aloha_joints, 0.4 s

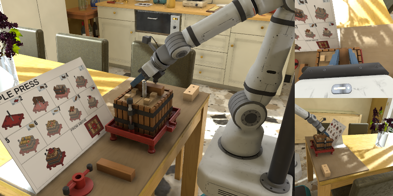R joints -23 -16 138 -44 22 -122, 453 101 205, 70 1 -72, 2 -100 0, 29. Torso joints 335. Camera -9 914 625, 40 -79 -46, -89 -46 0
[-0.393, -0.285, 2.414, -0.765, 0.377, -2.136, 0.27, 0.335]

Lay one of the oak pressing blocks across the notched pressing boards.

[-0.393, -0.284, 2.416, -0.772, 0.375, -2.129, 0.41, 0.335]
